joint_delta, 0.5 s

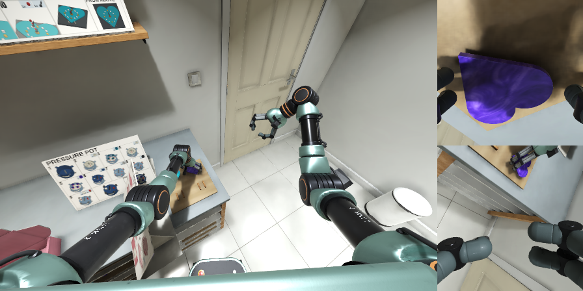R joints 44 14 77 52 -109 -48, 625 -202 1154, 12 60 -79, 44 68 58, 28, tips 0 -23 130, 12 22 131, -12 23 131. L joints 41 -8 31 -6 -60 -94, 647 142 839, 22 -4 -98, 19 98 0, 99, tips 0 59 145, 12 -58 147, -12 -57 147. Torso joints 860. Base. Head -3 48. Camera 135 -5 1620, 66 -3 -75, -5 -100 0

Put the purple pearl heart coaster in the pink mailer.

R500500500500500500499t500500500i500500500m500500500 L515502460502526502480t500487500i500512500m500511500 B500500500
